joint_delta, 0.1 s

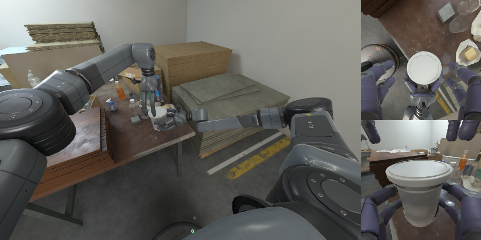R joints 81 71 -116 103 27 26 133, 703 -186 141, 54 80 -26, 83 -56 0, 82, tips 22 -51 176, 22 50 176, -22 47 176, -22 -51 175. L joints 101 -10 -100 31 -74 93 6, 702 -163 263, 0 0 -100, 83 -56 0, 130, tips 22 74 176, 22 -74 176, -22 -74 176, -22 75 176. Torso joints 577. Camera 125 -38 656, 67 -34 -66, -45 -89 0

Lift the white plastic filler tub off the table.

R494499512520509479490485t500514499i500476497m500477496r500525496 L500500500501500500501501t500500500i500500500m500500500r500500500
